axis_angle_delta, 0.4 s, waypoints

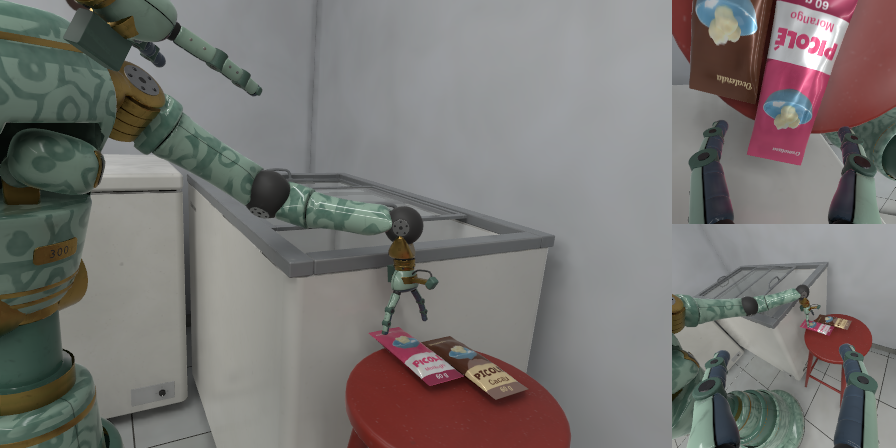R 352 -83 1169, 4 91 -41, 97 -14 -20, 83, tips 0 -50 96, 0 49 97. L 479 333 794, 13 -9 -99, -56 -83 0, 83, tips 0 50 96, 0 -49 97. Camera 569 -399 1142, -29 93 -24, 95 31 6

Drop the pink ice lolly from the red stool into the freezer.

right position: 0.0 0.0 0.0
left position: -0.1 0.1 -4.1; rotation: 0.56 0.83 -0.03 4.1; thumb: 0.0 0.0 0.0; index: 0.0 0.0 0.0
